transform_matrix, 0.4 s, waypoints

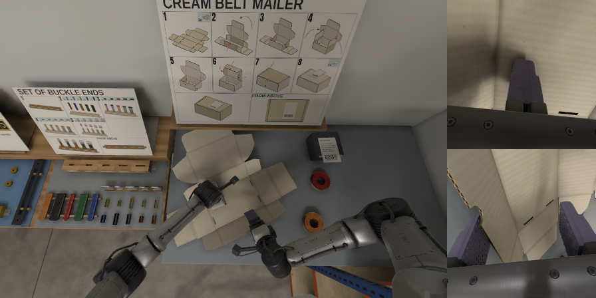R 214 -119 78, 66 19 -72, 70 20 69, 81. L 336 -4 19, 6 -19 -98, -96 -27 0, 0. Base. Head -8 69. Camera 215 -8 886, 36 -5 -93, -14 -99 0
right matrix: -0.273 0.696 0.665 0.214 0.962 0.197 0.188 -0.119 0.000 0.691 -0.723 0.078; gripper: 0.081
left matrix: 0.267 -0.962 0.057 0.336 -0.942 -0.273 -0.195 -0.004 0.203 -0.001 -0.979 0.019; gripper: 0.000
base: 0.000 0.000 0.000
head: -0.140 1.200

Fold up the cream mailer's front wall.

right matrix: -0.270 0.693 0.669 0.278 0.963 0.194 0.188 -0.102 0.000 0.694 -0.720 0.100; gripper: 0.080
left matrix: 0.265 -0.963 0.054 0.334 -0.941 -0.271 -0.201 -0.005 0.208 0.002 -0.978 0.011
